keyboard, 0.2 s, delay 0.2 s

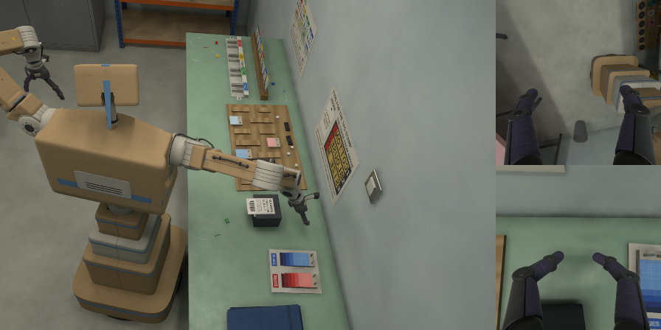R 465 1447 875, 50 87 2, 6 -1 -100, 45, tips 0 -31 146, 0 31 147. L -659 1294 1271, 0 100 0, 99 0 -16, 126, tips 0 75 146, 0 -74 147. Base. Camera 1528, 12 79 60, 99 -15 0

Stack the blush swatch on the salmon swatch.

R> a7 w47
